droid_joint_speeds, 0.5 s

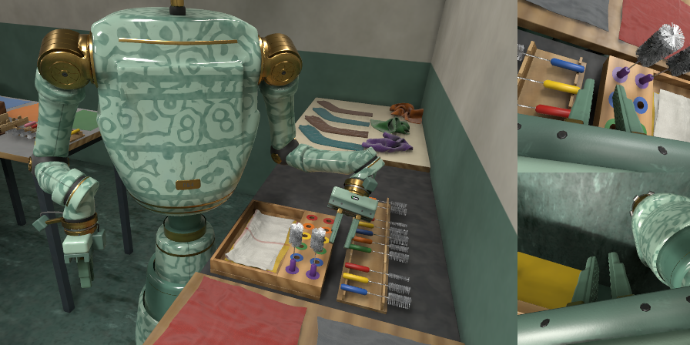R joints -19 20 -13 134 147 123 75, 247 -237 46, 13 -1 -99, -99 9 -13, 15. L joints -19 11 35 122 97 -104 -16, 312 338 110, 52 -49 -70, -56 -82 16, 26. Torso joints 405. Base. Camera 987 -77 646, -86 26 -43, 27 96 5

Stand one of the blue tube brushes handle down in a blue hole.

[0.00, 0.00, 0.00, 0.00, 0.00, 0.00, 0.00, 0.86, 0.05, 0.43, -0.14, -0.05, 0.01, -0.12, 0.99, 0.77, 0.000, 0.000, 0.000, 0.000]
